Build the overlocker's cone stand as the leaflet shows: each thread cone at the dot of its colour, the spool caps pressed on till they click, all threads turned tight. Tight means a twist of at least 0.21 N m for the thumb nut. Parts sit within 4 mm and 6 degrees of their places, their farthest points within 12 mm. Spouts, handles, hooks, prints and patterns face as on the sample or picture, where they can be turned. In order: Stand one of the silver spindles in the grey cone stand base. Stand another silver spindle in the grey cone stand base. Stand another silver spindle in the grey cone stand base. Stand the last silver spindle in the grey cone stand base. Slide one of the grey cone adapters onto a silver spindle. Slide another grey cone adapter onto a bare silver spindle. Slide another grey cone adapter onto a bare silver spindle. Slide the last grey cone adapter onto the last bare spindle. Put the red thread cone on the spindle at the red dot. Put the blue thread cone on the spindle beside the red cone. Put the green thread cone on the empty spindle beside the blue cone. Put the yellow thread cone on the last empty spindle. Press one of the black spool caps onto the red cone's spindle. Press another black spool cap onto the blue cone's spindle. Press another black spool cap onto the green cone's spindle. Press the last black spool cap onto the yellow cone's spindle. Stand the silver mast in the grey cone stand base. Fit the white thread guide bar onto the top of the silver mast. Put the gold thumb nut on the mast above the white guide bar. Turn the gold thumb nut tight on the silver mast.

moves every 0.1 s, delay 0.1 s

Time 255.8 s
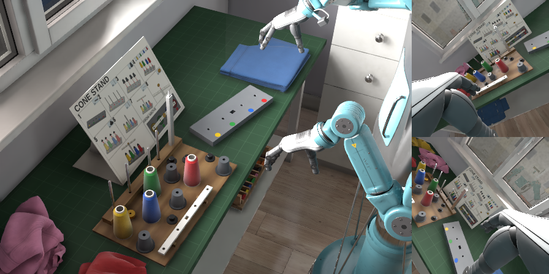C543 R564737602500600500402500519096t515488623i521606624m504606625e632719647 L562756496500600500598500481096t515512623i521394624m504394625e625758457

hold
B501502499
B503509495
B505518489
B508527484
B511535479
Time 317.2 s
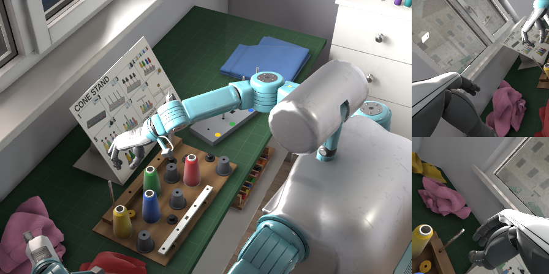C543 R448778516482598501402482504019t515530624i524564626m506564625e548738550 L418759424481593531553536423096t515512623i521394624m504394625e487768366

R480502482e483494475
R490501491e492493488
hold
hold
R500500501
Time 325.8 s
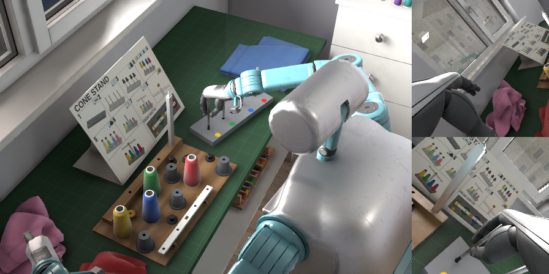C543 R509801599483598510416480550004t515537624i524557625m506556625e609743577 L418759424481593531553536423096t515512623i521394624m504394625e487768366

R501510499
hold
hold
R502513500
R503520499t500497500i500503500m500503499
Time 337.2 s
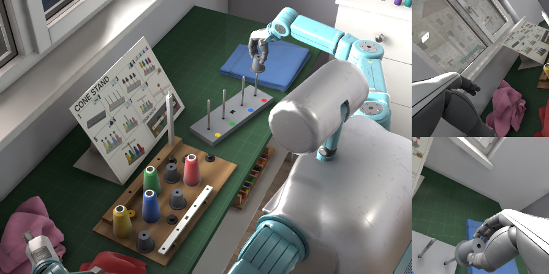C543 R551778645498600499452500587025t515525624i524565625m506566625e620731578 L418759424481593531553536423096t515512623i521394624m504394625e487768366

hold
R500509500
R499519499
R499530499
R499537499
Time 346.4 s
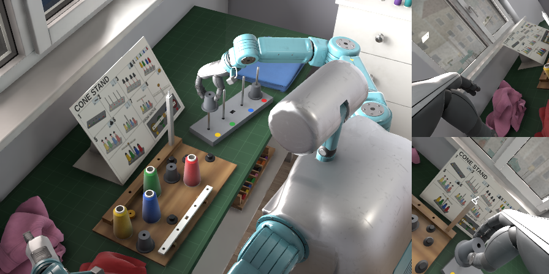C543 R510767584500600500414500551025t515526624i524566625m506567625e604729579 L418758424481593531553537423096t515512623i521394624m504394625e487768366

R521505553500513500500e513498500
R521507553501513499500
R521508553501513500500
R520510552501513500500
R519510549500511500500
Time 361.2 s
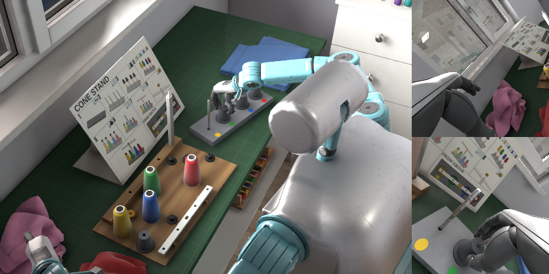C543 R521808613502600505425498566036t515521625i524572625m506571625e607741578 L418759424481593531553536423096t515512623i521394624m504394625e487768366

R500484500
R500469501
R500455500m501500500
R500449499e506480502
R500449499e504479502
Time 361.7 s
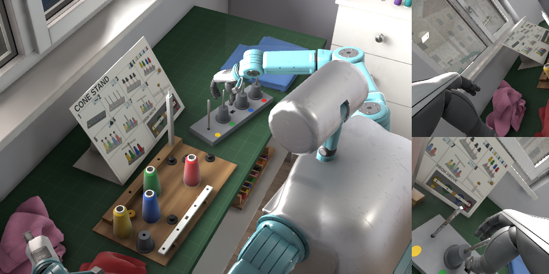C543 R521794613502600505425498566043t515518624i524575625m506576625e609737578 L418759424481593531553536423096t515512623i521394624m504394625e487768366

R498458494
R493470484500499500500
R487482471500497500500
R481492458499494499500
R478498450499492499500
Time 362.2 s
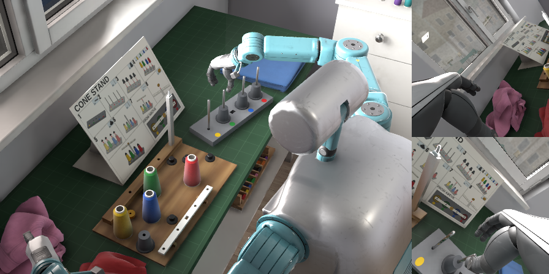C543 R518777605502600505423498564043t515518624i524575625m507576625e609730579 L418759424481593531553536423096t515512623i521394624m504394625e487768366

R477502448499492500500
R478504448499492500500e481500499
R478504448499492500500e478500498
R478504448499492500500e475501497
R477505448499491500500e472504496
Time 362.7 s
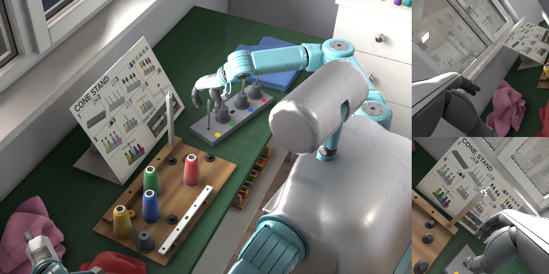C543 R506778578501600504415499552043t515518624i524575625m507576625e600731579 L418758424481593531553536423096t515512623i521394624m504394625e487768366

R477506448499491500500e471504495
R477505448499492500500e467505492
R478504448499492500500e466504490
R478504448499492500500e465504488
R477505448499492501500e465504486
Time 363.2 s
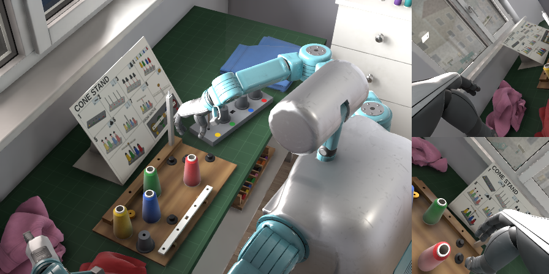C543 R494781551501600503408500538043t515518624i524575625m507576625e584733575 L418759424481593531553536423096t515512623i521394624m504394625e487768366

R477505448499492501500e464504483
R478505448499491500500e464504480
R478505448499491500500e465504478
R478506449499492500500
R477506449499492500500
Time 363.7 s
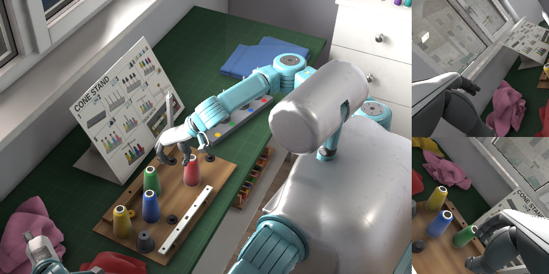C543 R483783524500600502403500524043t515518624i524575625m507576625e565735566 L418758424481593531553536423096t515512623i521394624m504394625e487768366

R477507448499492501500
R478508448499492501500e469505468
R478511449499492500500e471504466
R478513450499491500500
R480519454499492501500
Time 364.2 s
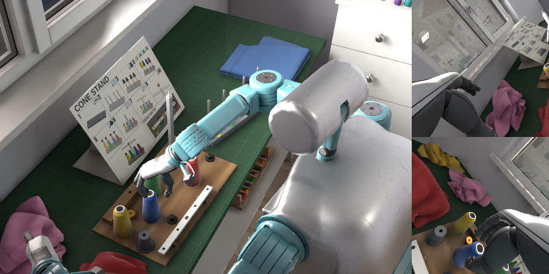C543 R471788497501600500400501510043t515518624i524575625m507576625e548738550 L418759424481593531553536423096t515512623i521394624m504394625e487768366

R483527460500494501500
R488530471500496501500
R493527484
R497519494
hold
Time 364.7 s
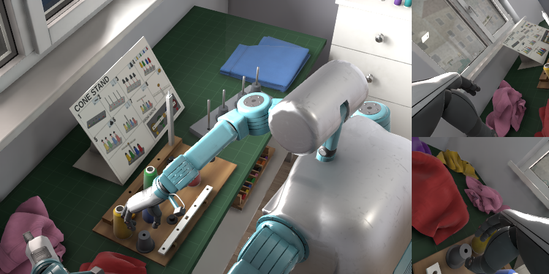C543 R464801482500600500400500502043t515518624i524575625m507576625e540745534 L418759424481593531553536423096t515512623i521394624m504394625e487768366

hold
R500500500
hold
R500501500
R500506500
R499512501
R499517501e504516496
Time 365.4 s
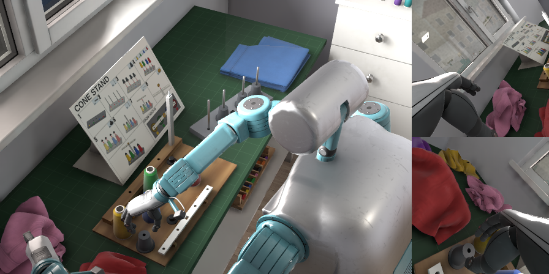C543 R464803482499600500400499502043t515518624i524575625m507576625e540747533 L418759424481593531553536423096t515512623i521394624m504394625e487768366

R499519501t500503500i500497500m500497500
R500517500t500505500i500495500m500495500
R500513500t500505500i500495500m500495500
R500507500t500505500i500495500m500495500
R500503500t500505500i500495500m500495500
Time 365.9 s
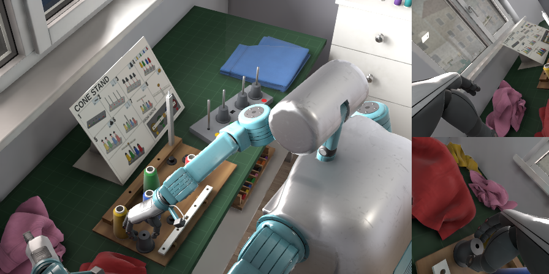C543 R464811482500600500400500502034t515522625i524571625m507571625e542753531 L418759424481593531553536423096t515512623i521394624m504394625e487768366

Ri500495500m500495500
Rt500500499i500499500m500498500
R500499500t501507498i499497499m500497499
R500496500t501515496i499495498m499495497
R500489500t502520495i499492498m499492497
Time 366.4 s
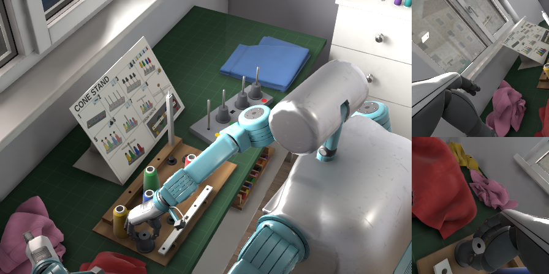C543 R464812482499600500400499502028t515524624i524567625m507567626e542754531 L418759424481593531553536423096t515512623i521394624m504394625e487768366

R500482500i499492498
R500480500
R500482501i498491498m500491497
R500488500t501516496
hold
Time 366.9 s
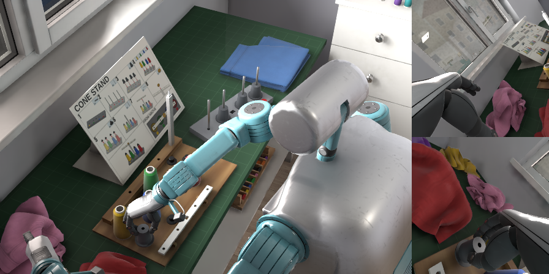C543 R464804482499600500400499502026t515527624i524567625m506567625e541750533 L418759424481593531553536423096t515512623i521394624m504394625e487768366

hold
hold
R501489502
R503477504
R507464512500503500500e502480516
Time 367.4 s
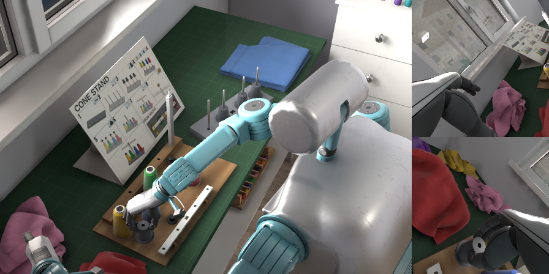C543 R464800482499600500400499502026t515526624i524566625m506567625e541749533 L418759424481593531553536423096t515512623i521394624m504394625e487768366

R513457520500506499500e505476522
R517456529500507500500e511477529
R521462536500507500500e516481532
R522468542500507499500
R523472545500507499500
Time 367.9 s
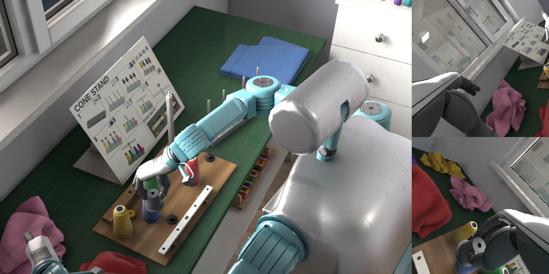C543 R472780496499600500401499512026t515526624i524566625m506567625e545739546 L418759424481593531553537423096t515512623i521394624m504394625e487768366

R523477548500507499500
R522481550500507500500
R521486552500507500500e533491530
R520489553500507499500
R519491554500507499500
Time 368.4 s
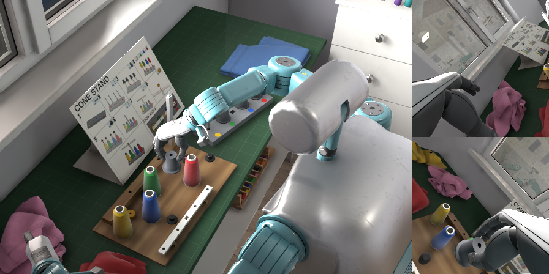C543 R484769521499600500403499524026t515526624i524566625m506567625e560734562 L418758424481593531553537423096t515512623i521394624m504394625e487768366

R518494554500507499500
R517497555500507500500
R515500556500507500500
R513502556501508500500e531498513
R512504556501508499500e527498510
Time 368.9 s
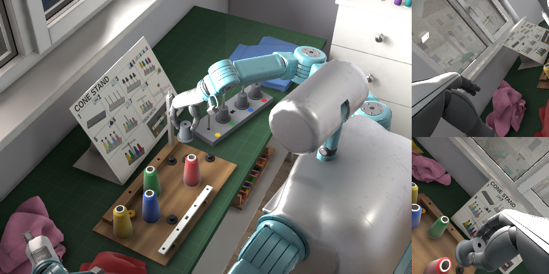C543 R492767550499600499407500536026t515526624i524566625m506567625e578733573 L418759424481593531553537423096t515512623i521394624m504394625e487768366

R510506556500507500500e524500508
R509508557500507500500e521502506
R507510557500507500500
R506510555501507500500
R505509549501505500500
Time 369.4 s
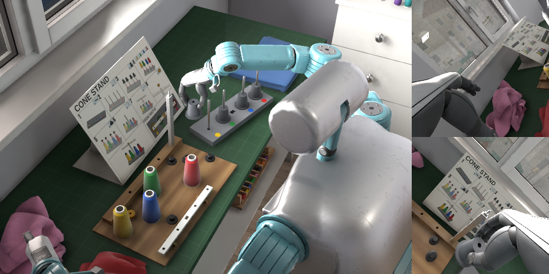C543 R497771579500600499412500548026t515526624i524566625m506567625e590733577 L418758424481593531553536423096t515512623i521394624m504394625e487768366

R504507542501503500500
R503504531
R502501520t500517496
R502499510
hold
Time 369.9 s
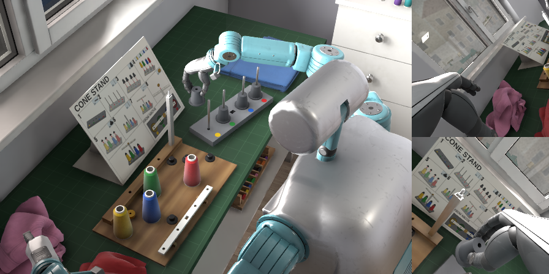C543 R499774596500600500414500552026t514526624i523566625m506567625e592735577 L418759424481593531553536423096t515512623i521394624m504394625e487768366

hold
hold
R505500501
R511501503499500501500
R516502505
R518502506
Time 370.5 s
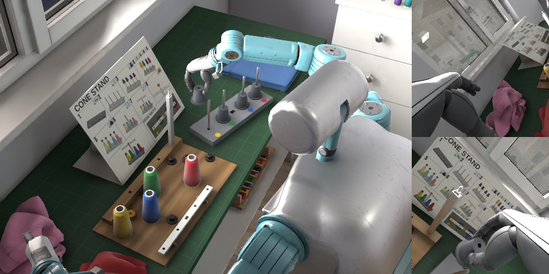C543 R501774597499600500414499552025t514526624i523566625m506567625e595735578 L418759424481593531553536423096t515512623i521394624m504394625e487768366

R516502506499500500500
R513502505t503517495
R507504503
R502506500
R500508500
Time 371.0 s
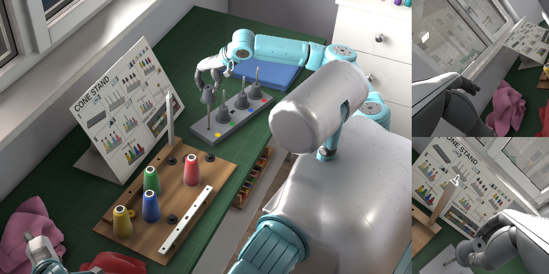C543 R508775599499600499414499552025t514526624i523566625m506567625e602735578 L418759424481593531553536423096t515512623i521394624m504394625e487768366

R500507500
R500505500
hold
R500500500
hold
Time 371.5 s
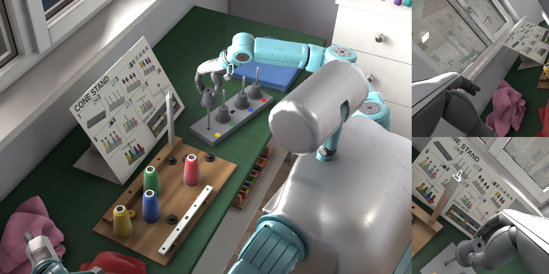C543 R508778599499600499414500552025t515526624i523566625m506567625e602737578 L418759424481593531553536423096t515512623i521394624m504394625e487768366

hold
R500508500e502500500
R500518499e501502500
R500530499
R501538499
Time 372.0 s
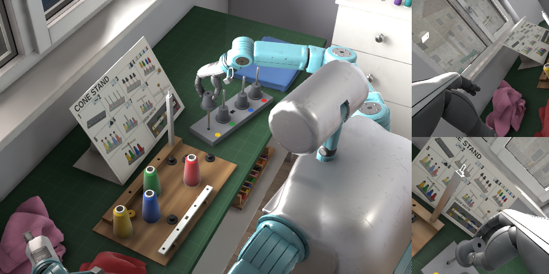C543 R508782599499600499414500552025t515526624i523566625m506567625e602737578 L418759424481593531553536423096t515512623i521394624m504394625e487768366

R501543499500500501500
R500543500
R500537500
R500530500t501513497i499494498m500494498
R500521499t500504499i500498499m500498499
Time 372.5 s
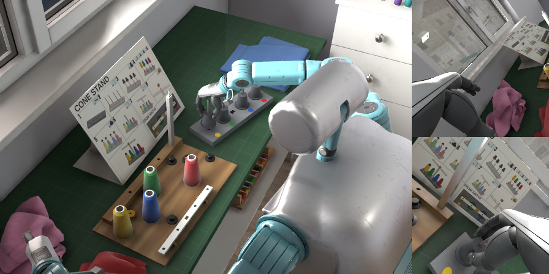C543 R508803599498600499414499552025t515526624i523566625m506567625e602745577 L418759424481593531553536423096t515512623i521394624m504394625e487768366

R500514500t500499500i500501500m500501500
R500507500t500499500i500501500m500501500
Rt500498500i500502500m500502500
Ri500503500m500502500
R500501500t501495500i500506500m500506500
